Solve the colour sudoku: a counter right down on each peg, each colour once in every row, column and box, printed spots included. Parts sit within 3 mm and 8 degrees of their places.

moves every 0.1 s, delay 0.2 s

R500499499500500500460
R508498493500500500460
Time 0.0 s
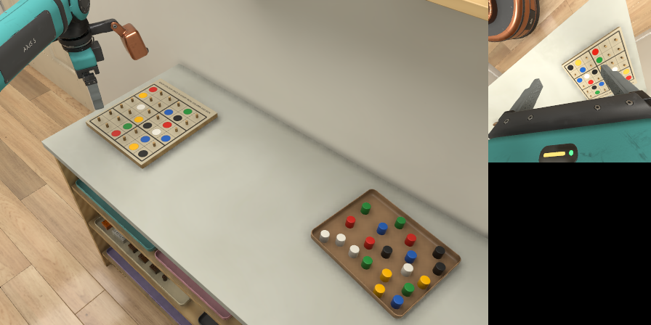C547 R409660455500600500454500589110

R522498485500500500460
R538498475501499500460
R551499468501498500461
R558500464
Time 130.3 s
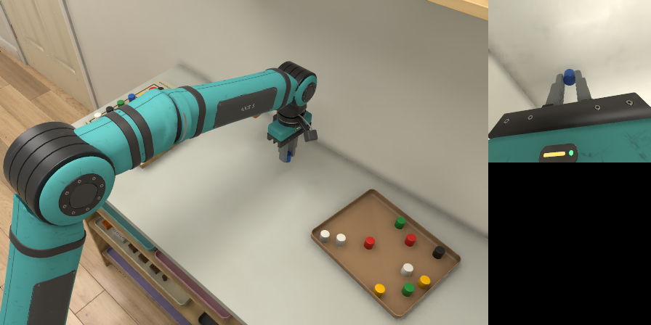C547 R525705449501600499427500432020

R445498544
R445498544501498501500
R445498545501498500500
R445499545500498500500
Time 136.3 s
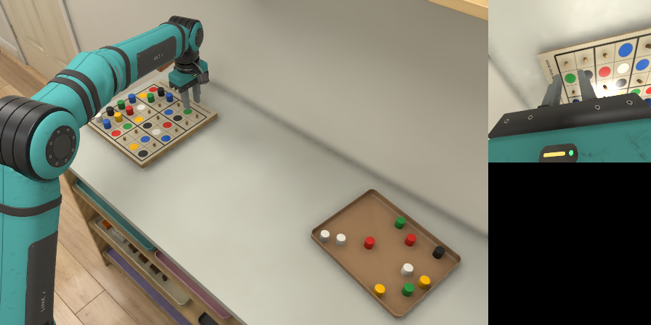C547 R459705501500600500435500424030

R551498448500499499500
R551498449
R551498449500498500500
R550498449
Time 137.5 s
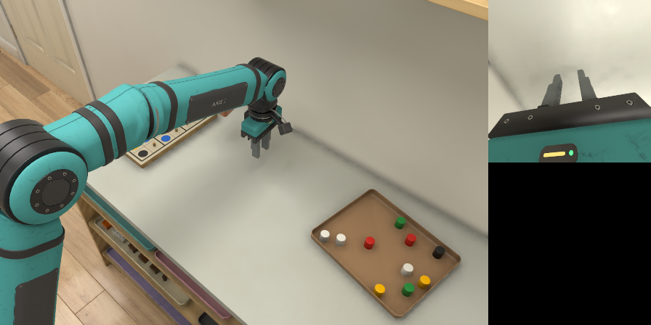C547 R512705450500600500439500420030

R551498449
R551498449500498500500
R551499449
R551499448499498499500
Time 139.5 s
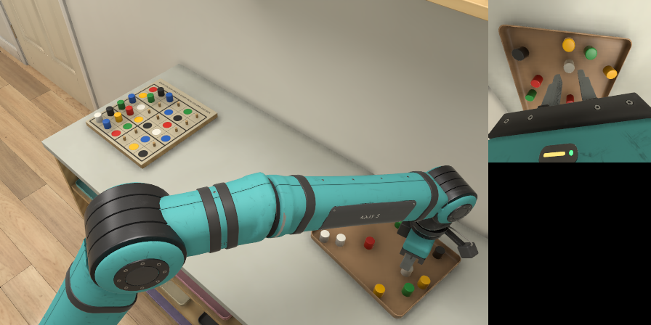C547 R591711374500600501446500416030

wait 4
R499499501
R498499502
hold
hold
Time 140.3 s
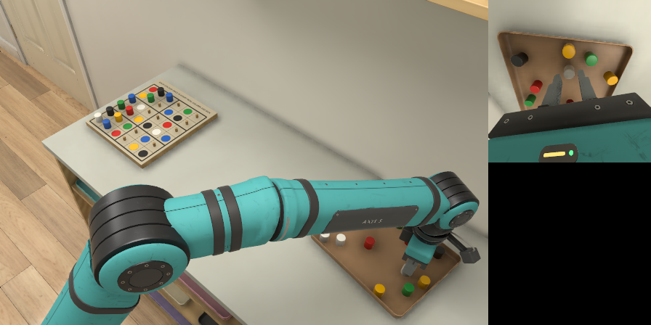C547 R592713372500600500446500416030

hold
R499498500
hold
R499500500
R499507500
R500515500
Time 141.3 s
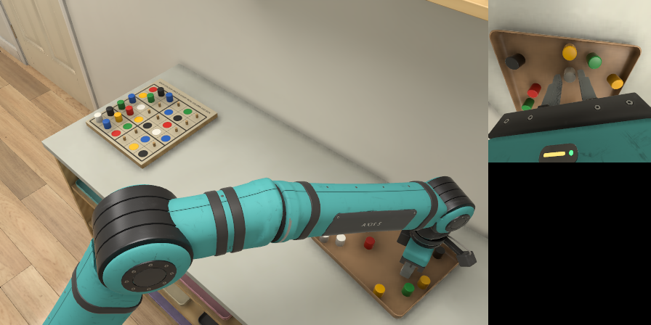C547 R592717373500600500446500416030

hold
R499499500500500500481
hold
hold
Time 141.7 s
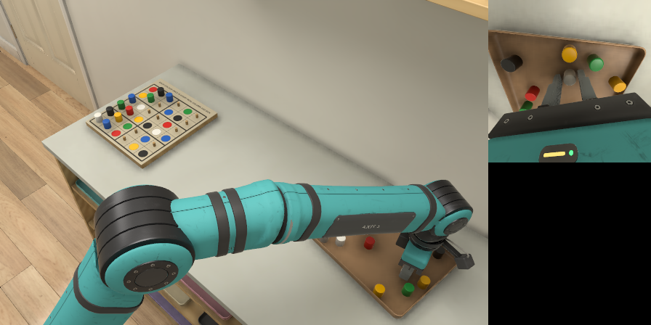C547 R592720373500600500446500416030

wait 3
R499484500
R496471502
R485460512500499500500
R472460524
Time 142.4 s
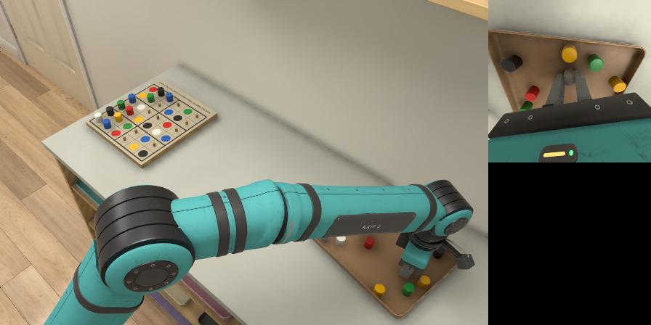C547 R592719373500600500446500416020

R459470536499498500500
R451481543500497500500
R447492546500497500500
R446496547500497500500
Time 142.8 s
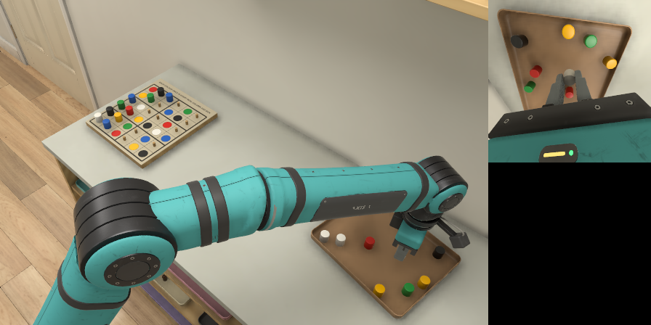C547 R585707379500600500447500415020

R445498547500497501500
R445498547500497501500
R446498547501497501500
R446498547501497500500
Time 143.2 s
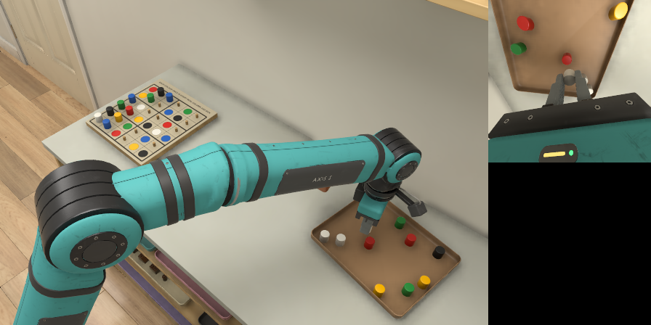C547 R568705394501600499450500414020

R446499547501497500500
R445499547501497500500
R445499547500497500500
R445499547500497501500
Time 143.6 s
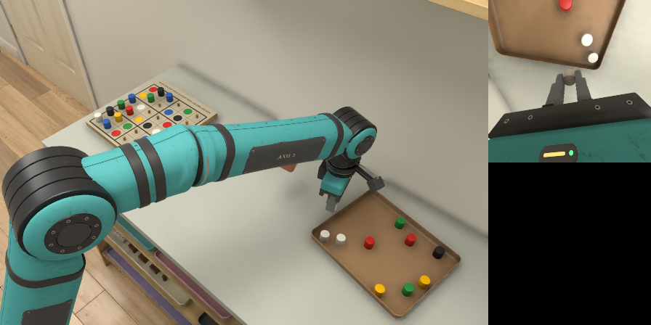C547 R550705410500600500453500412020

R446498547500497501500
R446498546501497501500
R446498546501496500500
R446499546
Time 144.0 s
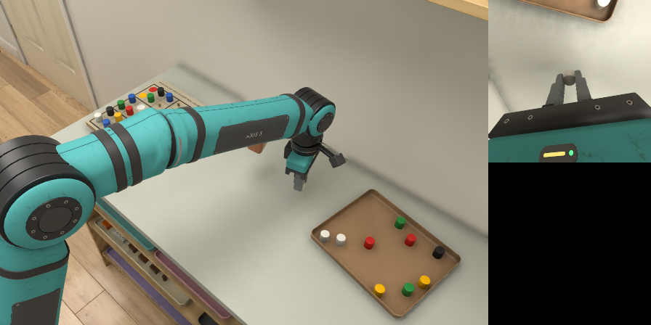C547 R532705425500600499456499410020

R446499547501497500500
R446499547501497501500
R446499547501496501500
R446498546
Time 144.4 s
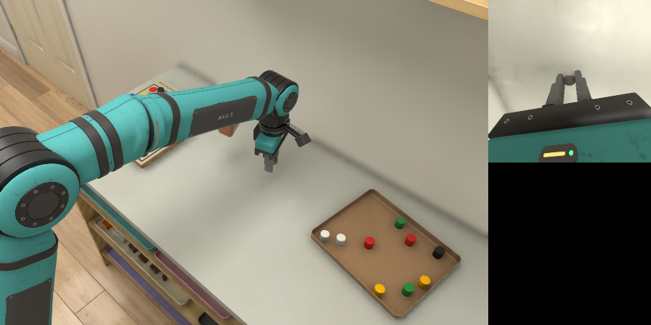C547 R515705441501600500459500409020

R446498546500497500500
R446498546500497500500
R446499547500497500500
R446499547501497501500
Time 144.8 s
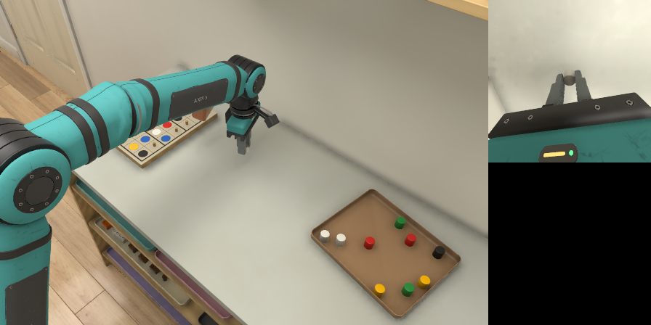C547 R497705456500600500462500407020

R446499546501497501500
R446498546501496501500
R446498546
R446499547500497500500
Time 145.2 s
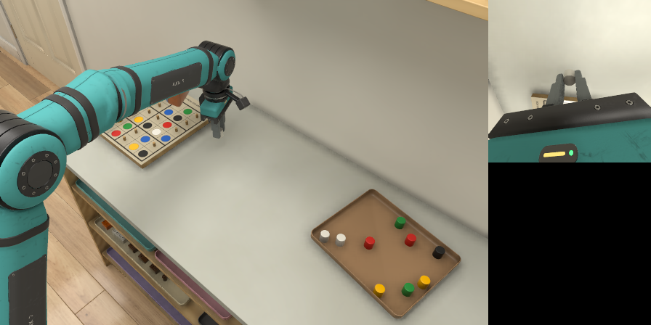C547 R481705470501600499465500406020

R446498547501497500500
R445498547501497500500
R446498546501497501500
R446499546500497501500
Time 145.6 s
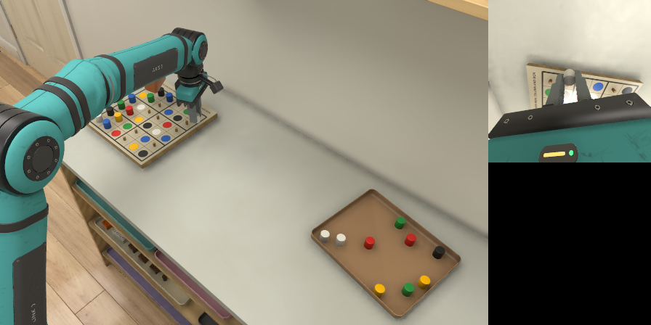C547 R461705488501600500469500405020

R448501545500497501500
R451502542500496500500
R459505535
R468507526501498500500
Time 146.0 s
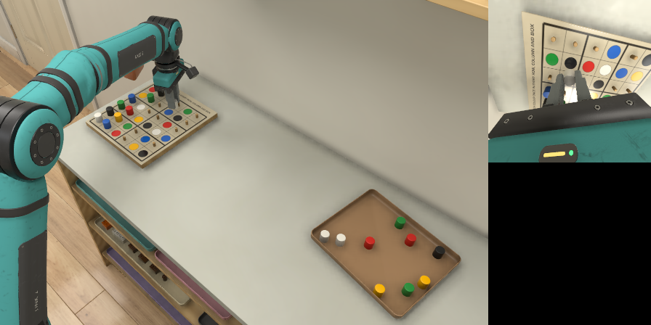C547 R444705503500600500472500404020

R481507515
R490503507
hold
hold
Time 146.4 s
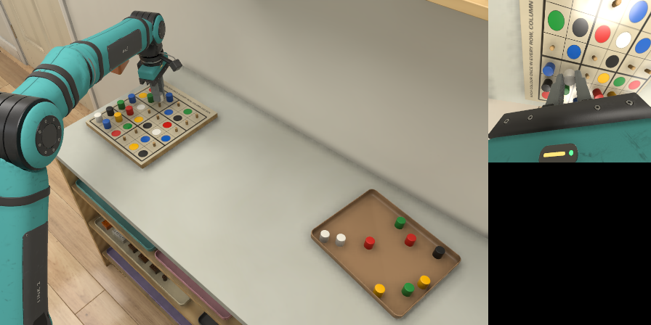C547 R433708513500600499474500403020

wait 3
R500498498
R501498497
hold
hold
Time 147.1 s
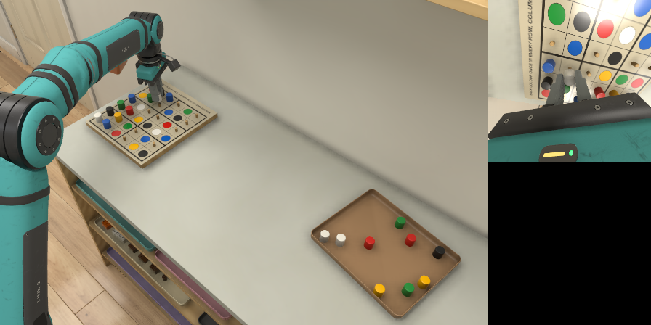C547 R431708514500600500475500403020

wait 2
R499499499
R499501499
R499504500
R499505500
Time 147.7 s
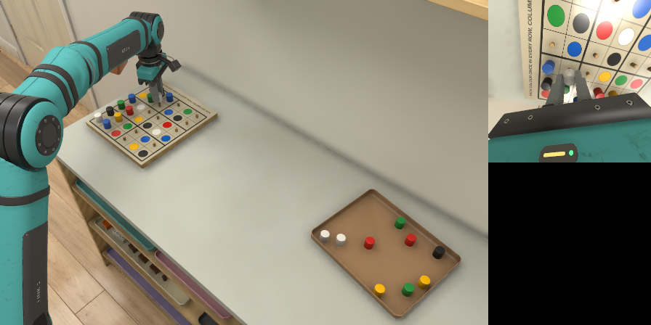C547 R432708513500600500475500403020

R499506499
R499506499
R500506499
R500506499
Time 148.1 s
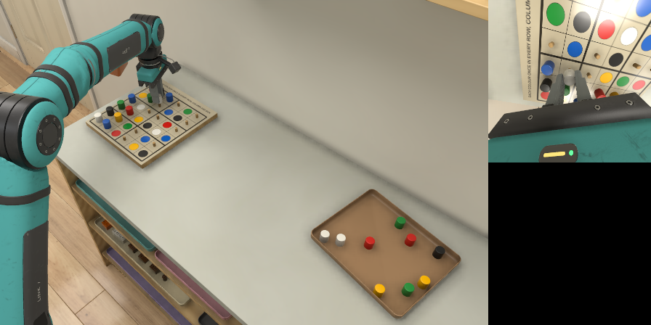C547 R431710514500600500475500403020

R500506499
R500506498
R500505498
R500504499
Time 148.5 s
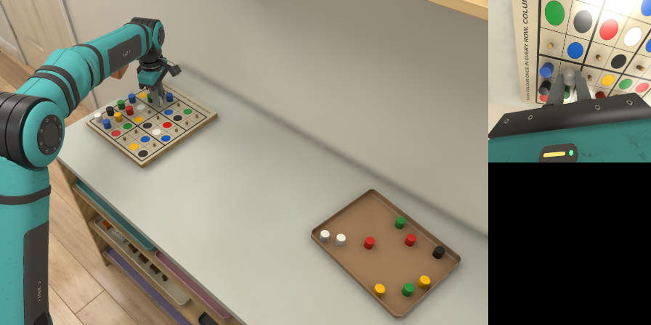C547 R432713514500600500475500403020

R499502499
hold
hold
R500499499500499500510
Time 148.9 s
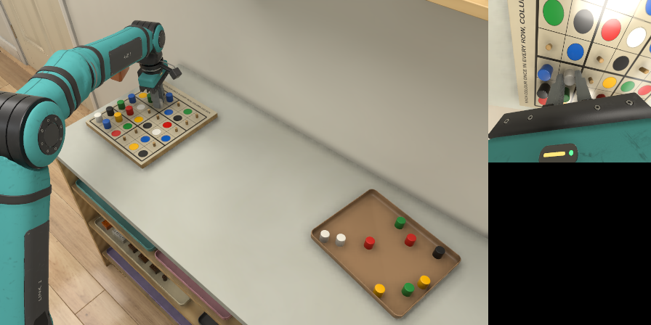C547 R432715514500600500475500403020

hold
hold
hold
hold
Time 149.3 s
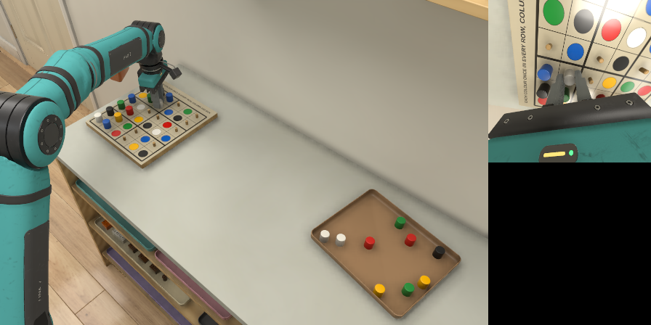C547 R432715513500600500475500403020

hold
R500492499
R501478498
R510469491
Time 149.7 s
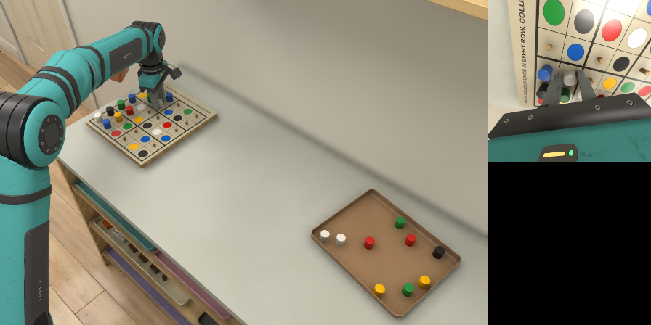C547 R432715514500600500475500403030

R527470478
R544478467500499500500
R554487460500498500500
R558493457500497500500
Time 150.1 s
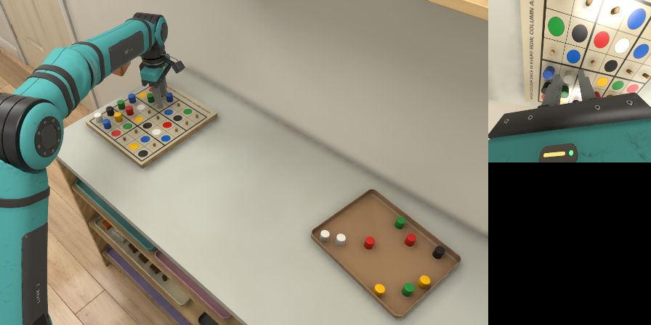C547 R435708511500600500475500403030

R559497456500497500500
R560498455500497500500
R560498455500497500500
R560498455500497499500
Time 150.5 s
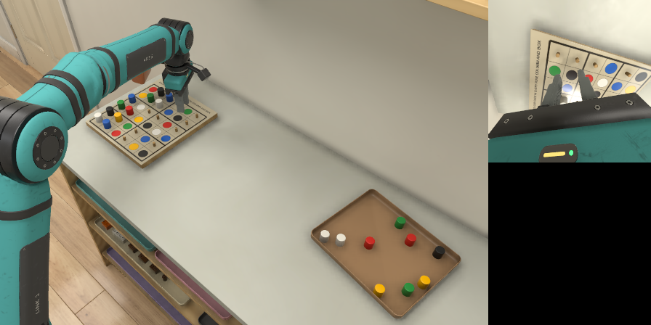C547 R456705497500600500479500402030

R560498455499497499500
R560498455499497499500
R560498455
R560498455500497500500
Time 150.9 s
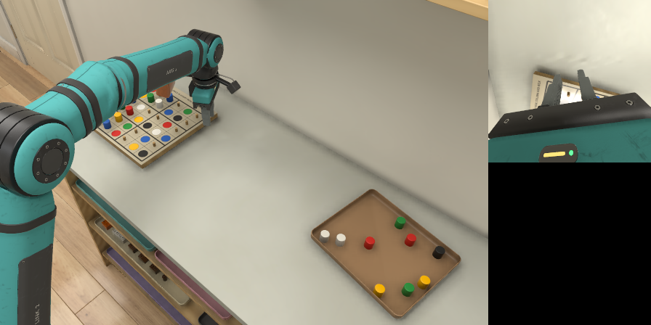C547 R473705484500600501482500402030

R560499456
R560499456500497499500
R560499455500497499500
R560498455500497499500
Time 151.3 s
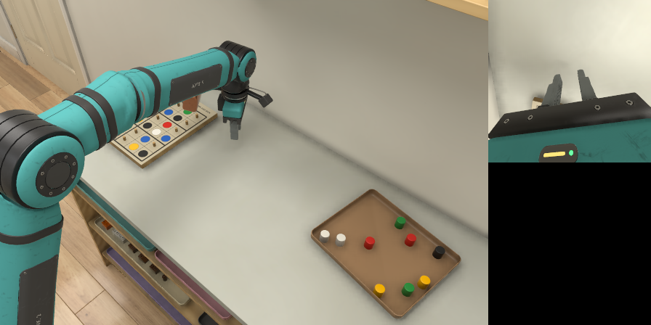C547 R496705468499600500485500401030

R560498455500497500500
R560498455499497499500
R560499455499497499500
R560499455499497499500
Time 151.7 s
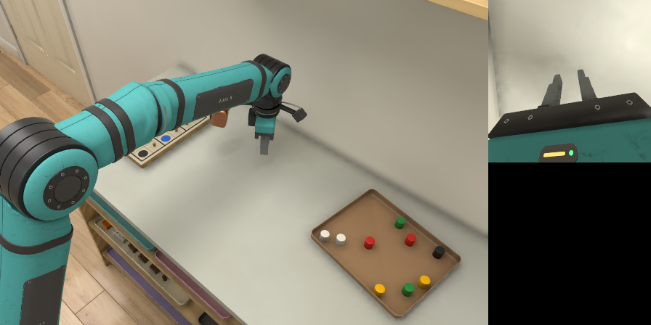C547 R515705454499600501489501401030

R560499456
R560498456500497500500
R560498455500497500500
R560498455500497499500
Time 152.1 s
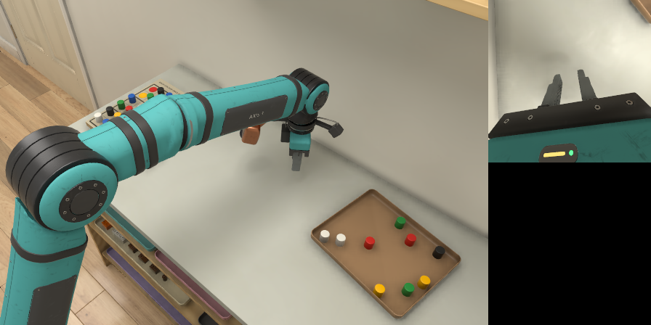C547 R533705441500600500492500400030

R560499455500497499500
R560499456500497499500
R560499455
R560499455499497499500
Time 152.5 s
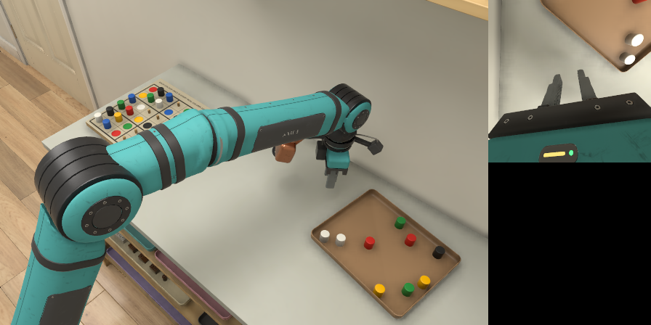C547 R553705427500600500495500400030

R560499455499497499500
R559499456499497500500
R560499456500497500500
R560499456500497500500
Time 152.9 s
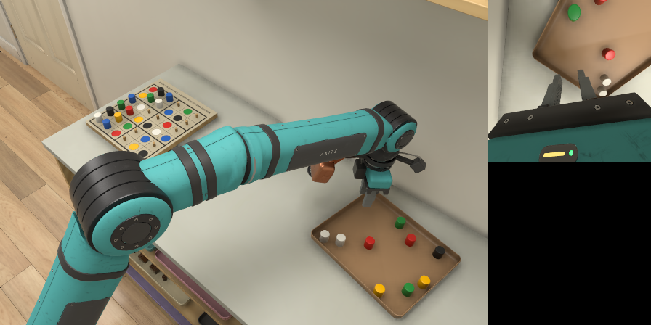C547 R575705411500600500499500400030

R560500456500497499500
R558504457
R556509459500497499500
R548514464
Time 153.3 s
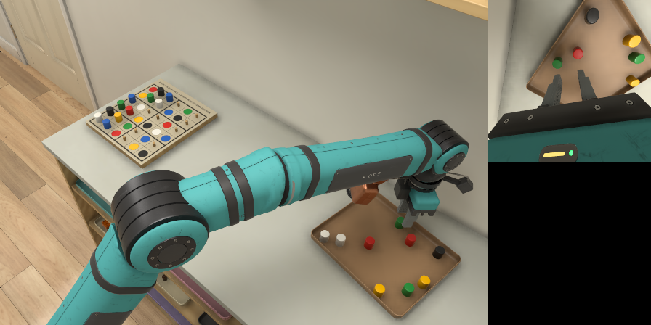C547 R595705397499600500503500400030

R536519473500498499500
R522519483499498499500
R511513491
hold
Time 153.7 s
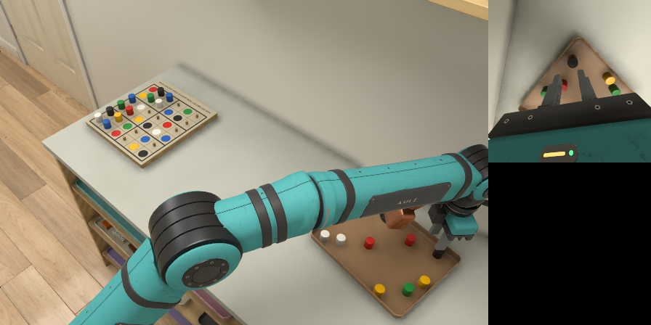C547 R611711386500600501505501400030

hold
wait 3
R498498501
R498498502
hold
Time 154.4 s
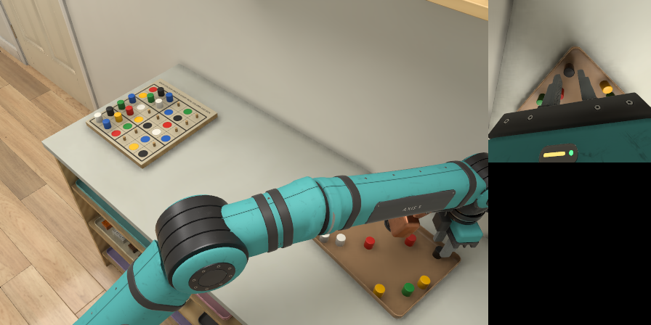C547 R613713384500600500506500400030

hold
hold
R499507499
R499515499
R499519499
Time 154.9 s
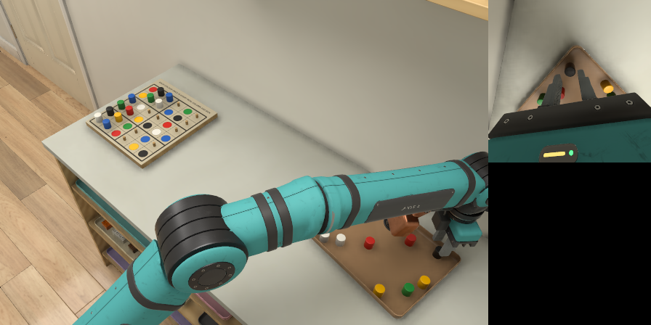C547 R612713385500600500506500400030

R499515500
R499508500
hold
hold
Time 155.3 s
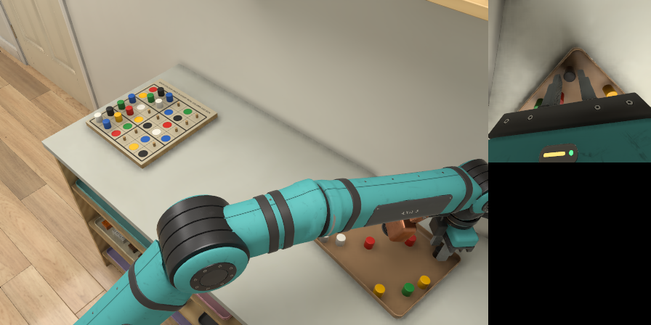C547 R612718385500600500506500400030

R499499500500500500482
hold
hold
hold
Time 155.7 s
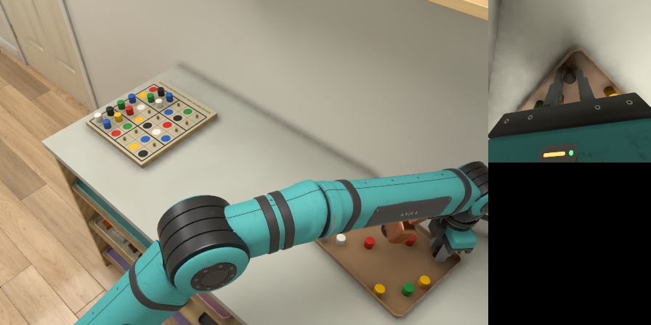C547 R612720385500600500506500400021

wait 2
R499485500
R496471502
R484460510
R469459519500501500500
R455469529
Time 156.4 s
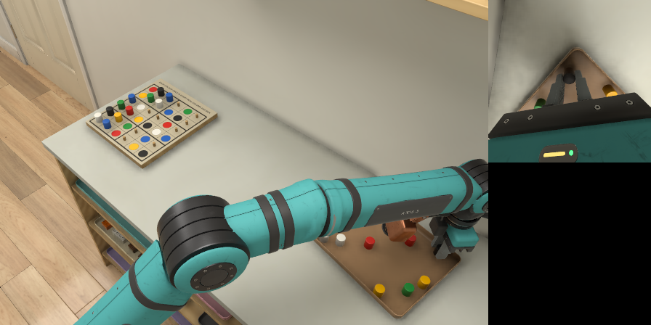C547 R612716385500600500506500400021

R446481534500502500500
R441491538500502500500
R440496538
R439498539501502501500
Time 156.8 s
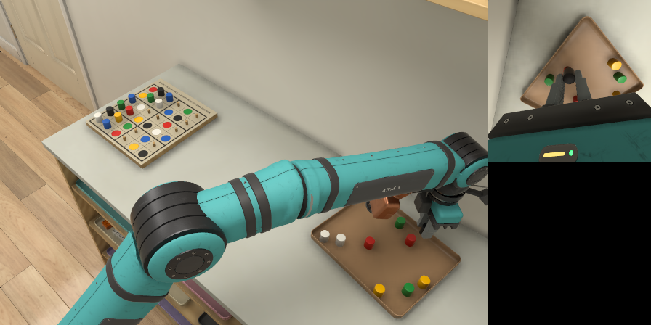C547 R603706391500600500506500400021

R439498539501502501500
R439498538
R439498538500502500500
R439499538500502500500
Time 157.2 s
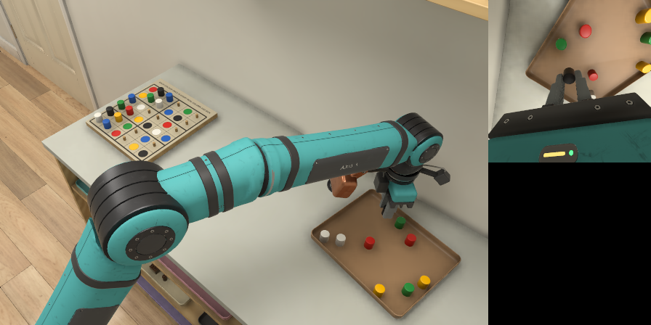C547 R581705405500600500503500400021

R439498539
R440498538501502501500
R440498538
R440499538501502501500
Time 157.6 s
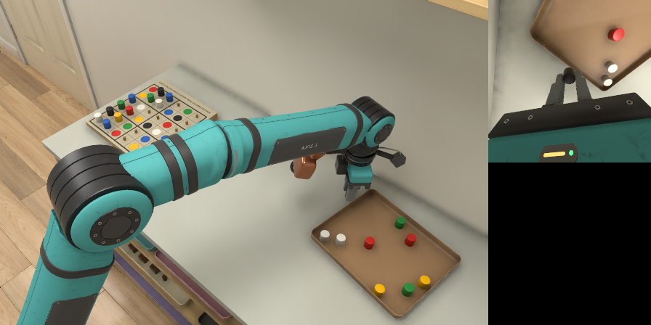C547 R561705418501600500501500400021

R439499538500502500500
R439499538500502500500
R439498538
R440498538501502501500
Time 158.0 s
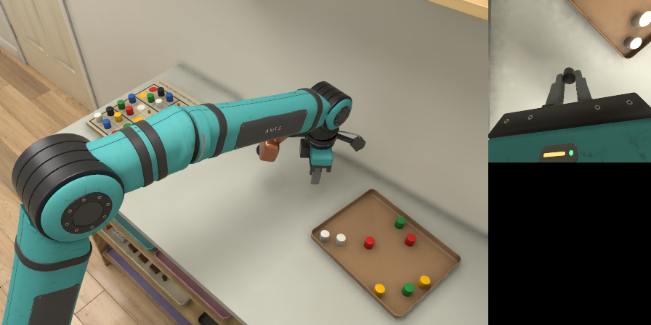C547 R541705431500600500498500400021

R440498538
R440498538501502501500
R440499538
R440499538500502500500
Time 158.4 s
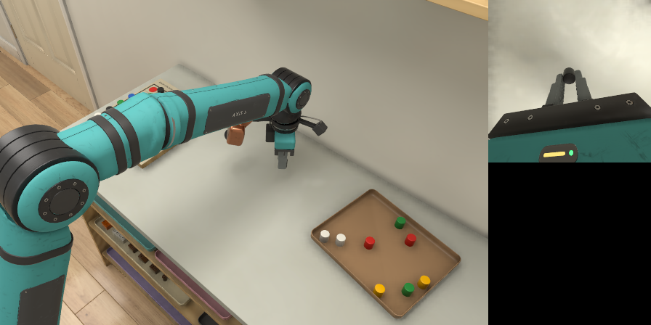C547 R521705443500600500496500400021

R440498538
R440498537500502500500
R440498537501502501500
R440498537501502501500
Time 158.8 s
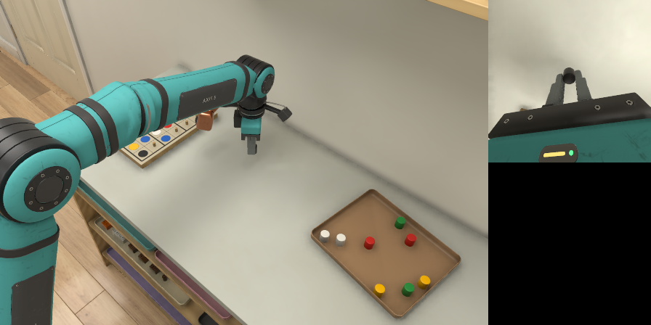C547 R502705456501600500494500400021

R440498537
R439498538500502501500
R439498538
R440499538500502500500
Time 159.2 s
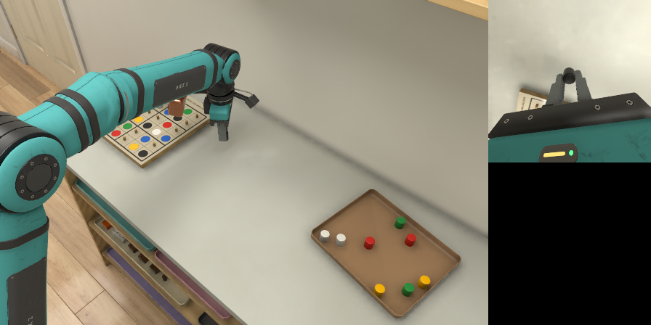C547 R482705469500600500492500400021

R440499538501502500500
R440499538
R440498538501502501500
R440498538
